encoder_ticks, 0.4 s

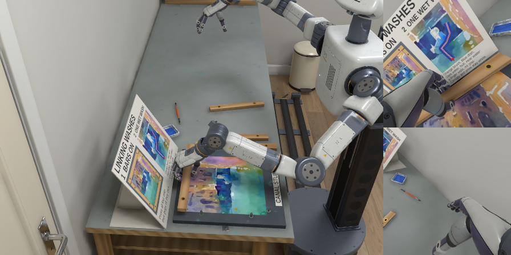R joints 94 79 -66 105 -98 83 -155, 519 -422 1140, 0 0 -100, 100 0 0, 96, tips 15 -12 123, 21 106 124, 4 106 125, -13 107 122, -28 104 102. L joints 48 27 -32 77 37 -73 10, 700 229 881, 0 0 -100, -98 21 0, 25, tips 15 -27 124, 21 -68 125, 4 -68 125, -12 -68 122, -28 -65 109. Torso joints 676. Base. Camera 788 1311 1934, -8 -79 -61, -99 10 -1
3114,2943,1298,3242,930,2995,289,96,15,-12,123,21,106,124,4,106,125,-13,107,122,-28,104,102,2597,2352,1686,2924,2466,1222,2161,25,15,-27,124,21,-68,125,4,-68,125,-12,-68,122,-28,-65,109,676,0,0,2048

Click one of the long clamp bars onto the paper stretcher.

3114,2944,1298,3242,930,2995,289,96,15,-12,123,21,106,124,4,106,125,-13,107,122,-28,104,102,2590,2352,1684,2932,2452,1225,2176,11,15,-41,120,21,-60,123,4,-64,124,-13,-66,121,-28,-65,109,676,0,0,2048
